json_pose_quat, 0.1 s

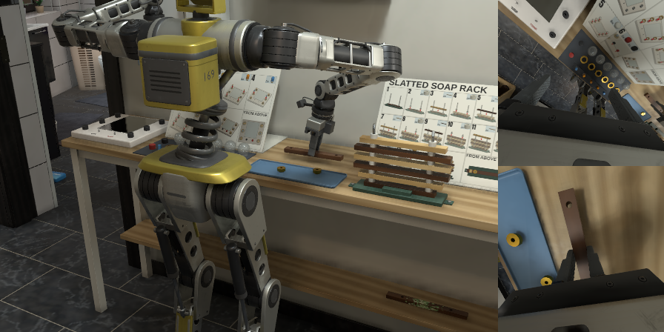R 418 -145 40, 1 21 -98, 100 -2 0, 23. L 320 380 314, 0 0 -100, 48 -88 0, 110. Base. Camera -1189 -851 670, 80 47 -36, 50 -87 -4
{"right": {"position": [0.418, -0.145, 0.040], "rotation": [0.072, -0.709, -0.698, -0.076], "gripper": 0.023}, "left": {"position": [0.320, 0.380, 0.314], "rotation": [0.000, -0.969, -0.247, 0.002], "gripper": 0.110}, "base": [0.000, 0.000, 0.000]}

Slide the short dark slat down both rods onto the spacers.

{"right": {"position": [0.407, -0.177, 0.070], "rotation": [0.073, -0.709, -0.697, -0.076], "gripper": 0.012}, "left": {"position": [0.320, 0.380, 0.315]}}
